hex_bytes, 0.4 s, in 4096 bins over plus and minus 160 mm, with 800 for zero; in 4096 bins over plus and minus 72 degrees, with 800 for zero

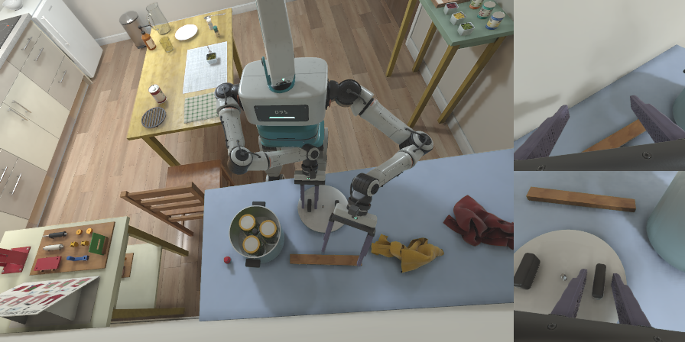R 27 1122 402, -7 79 -61, -99 0 12, 44. L 113 941 154, -32 64 -69, -91 -1 42, 108. Base. Camera 1161, -17 87 47, 98 19 0

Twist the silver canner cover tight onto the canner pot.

7ED805819800800800F7C800800800800800800272800800800
